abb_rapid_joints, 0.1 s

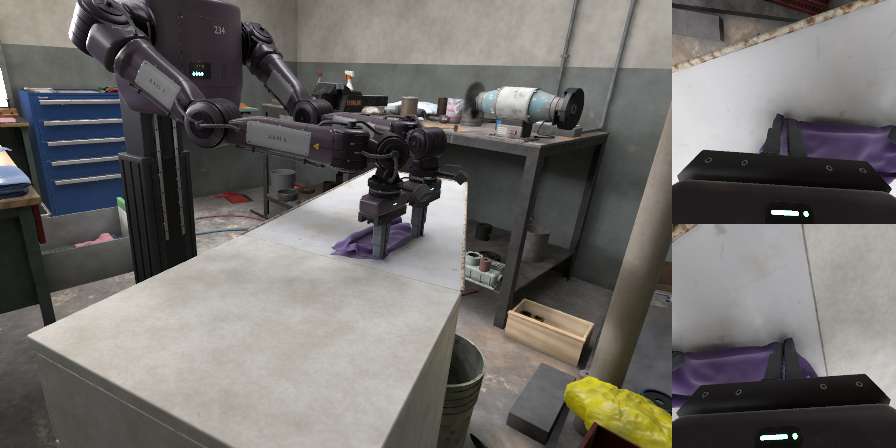R joints 51 -12 -11 37 -26 -88 48, 645 -34 816, 0 0 -100, -12 -99 0, 3. L joints 49 -5 -4 41 -22 -90 21, 663 134 815, 0 0 -100, -12 -99 0, 8. Torso joints 726. Base. Camera 969 -771 1160, -48 81 -34, 85 52 4
T_ROB_R: MoveAbsJ [50.8,-11.7,-10.7,36.8,-25.7,-87.9,48.2], vmax, fine, tool0;
T_ROB_R: g_MoveTo 3.4;
T_ROB_L: MoveAbsJ [49.0,-4.6,-4.3,40.9,-21.8,-89.8,21.3], vmax, fine, tool0;
T_ROB_L: g_MoveTo 8.5;
Set_torso [725.9];
Set_base [0.0,0.0,0.0];

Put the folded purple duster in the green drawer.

T_ROB_R: MoveAbsJ [50.9,-11.7,-10.8,36.3,-25.6,-87.6,48.1], vmax, fine, tool0;
T_ROB_R: g_MoveTo 0.4;
T_ROB_L: MoveAbsJ [49.3,-4.6,-4.3,40.4,-21.7,-89.5,21.2], vmax, fine, tool0;
T_ROB_L: g_MoveTo 6.1;
Set_base [0.0,0.2,0.0];
